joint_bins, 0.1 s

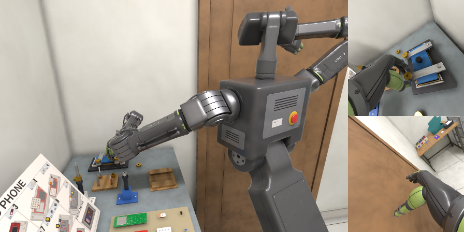R joints 34 144 30 141 -81 115 15, 217 -383 586, 82 -55 -15, -57 -80 -20, 96, tips 15 -12 123, 21 106 124, 4 106 125, -13 107 122, -28 104 102. L joints 48 51 -53 89 29 -104 105, 499 434 62, -1 1 -100, -16 -99 -1, 21, tips 15 -29 125, 24 -65 126, 6 -65 125, -10 -40 66, -22 -39 59. Torso joints 433. Base. Camera -446 625 578, 83 -46 -32, -49 -87 -2

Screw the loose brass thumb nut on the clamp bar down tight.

128 128 128 128 128 128 128 255 128 128 128 128 128 128 128 128 128 128 128 128 128 128 128 122 141 127 138 132 156 100 13 128 126 127 128 131 127 128 130 127 128 128 127 128 128 128 128 128 128 128
